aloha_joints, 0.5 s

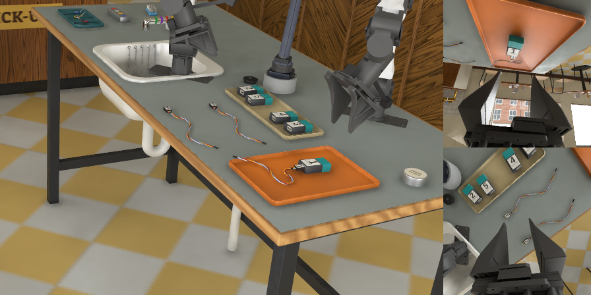R joints 15 5 92 83 66 85, 311 -118 184, -12 40 -91, 94 33 2, 45. L joints -2 7 102 39 65 -38, 462 271 122, 50 -40 -77, 67 74 5, 62. Camera 2092 467 783, -87 -26 -43, -33 94 10
[-0.043, 0.119, 1.787, 0.675, 1.138, -0.669, 0.83, 0.263, 0.096, 1.606, 1.451, 1.144, 1.488, 0.60]

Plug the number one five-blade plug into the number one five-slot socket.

[-0.043, 0.119, 1.787, 0.687, 1.137, -0.671, 0.82, 0.263, 0.095, 1.606, 1.451, 1.144, 1.488, 0.60]
